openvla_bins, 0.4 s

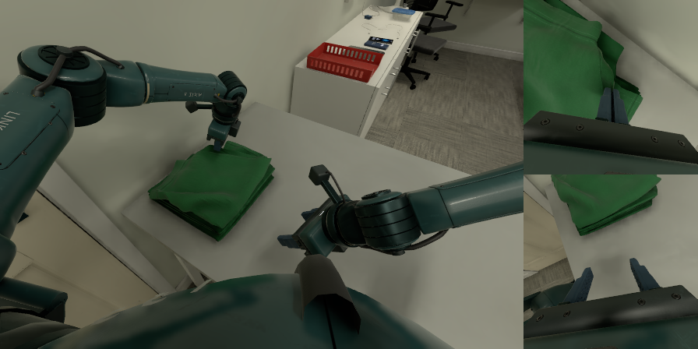R 71 109 473, -41 25 88, 70 -53 48, 67. L -132 -87 699, -29 52 80, 23 -78 59, 2. Base. Head 12 48. Camera 1356, 0 -67 -74

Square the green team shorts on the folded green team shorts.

128 128 128 128 128 128 155 130 125 122 124 106 147 0 128 128 128 128 128
